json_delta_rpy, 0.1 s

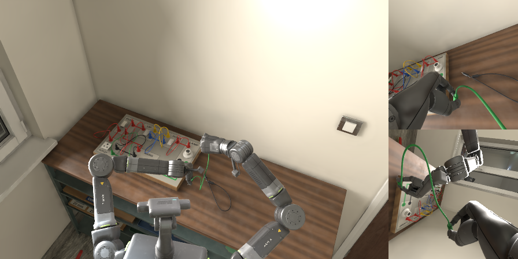R 567 -55 1182, 82 28 -50, -34 94 -1, 2, tips 13 34 124, 16 57 126, 6 45 64, -10 43 57, -21 42 52. L 514 6 942, -8 -19 -98, -99 -6 9, 2, tips 17 -35 125, 16 -58 126, 7 -45 63, -10 -43 57, -21 -41 52. Base. Camera -447 -196 2364, 67 13 -74, 21 -98 2

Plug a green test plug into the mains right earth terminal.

{"right": {"position": {"x": 4.0, "y": 2.3, "z": -6.6}, "rotation": {"roll": -0.8, "pitch": 2.5, "yaw": -2.8}, "grip": 0.00, "ring": {"ring_x": 0.5, "ring_y": 0.5, "ring_z": 1.8}}, "left": {"position": {"x": 0.8, "y": 6.2, "z": 8.4}, "rotation": {"roll": -1.2, "pitch": 0.0, "yaw": 0.2}, "grip": 0.00}}
